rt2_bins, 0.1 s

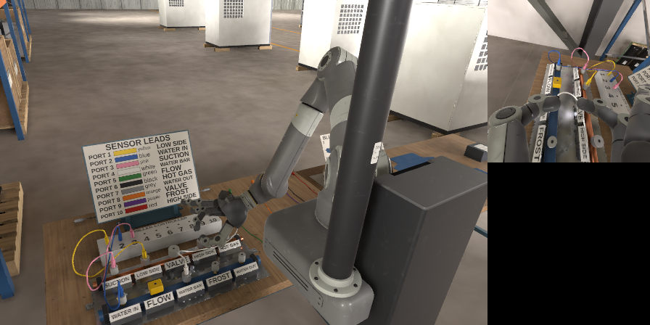R 442 203 203, 17 85 -50, 98 -10 17, 26, tips 0 -26 158, 30 122 160, 0 23 160, -30 124 157. Base. Camera -364 541 898, 76 -47 -45, -51 -86 3

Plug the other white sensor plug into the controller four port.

0 137 118 132 126 119 139 212 128 128 128 128 128 128 128 128 128 128 128 128 128 128 128
